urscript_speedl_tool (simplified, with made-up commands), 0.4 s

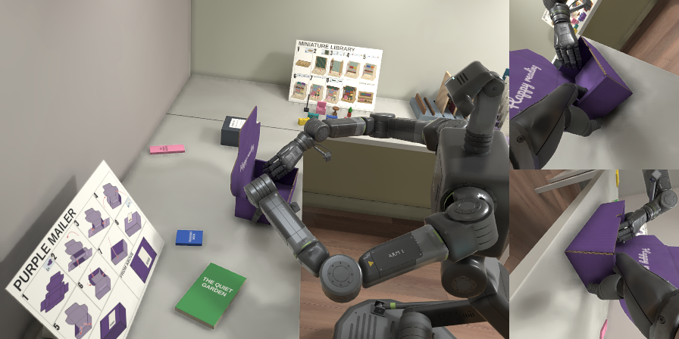R 136 850 1249, -65 74 19, -28 0 -96, 5, tips 16 44 124, 22 63 124, 4 65 124, -13 64 122, -27 66 109. L 82 857 1020, -19 98 11, -27 6 -96, 28, tips 15 -35 124, 21 -78 125, 4 -77 126, -12 -75 122, -28 -70 109. Base. Camera 1658, 5 56 83, 100 -9 0

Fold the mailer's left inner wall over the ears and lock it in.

right: speedl(in_tool([0.000, 0.000, 0.000, 0.00, 0.00, 0.00]), a=5)
right: rq_move(255)
right: set_thumb([0.000, 0.000, 0.000])
right: set_index([0.000, 0.000, 0.000])
right: set_middle([0.000, 0.000, 0.000])
right: set_ring([0.000, 0.000, 0.000])
right: set_little([0.000, 0.000, 0.000])
left: speedl(in_tool([0.001, 0.005, 0.001, 0.05, -0.04, 0.00]), a=5)
left: rq_move(233)
left: set_thumb([0.004, -0.044, -0.022])
left: set_index([0.000, 0.029, -0.007])
left: set_middle([0.000, 0.017, -0.005])
left: set_ring([0.000, 0.010, -0.002])
left: set_little([0.000, 0.000, 0.000])
set_base([0.000, 0.000, 0.000])
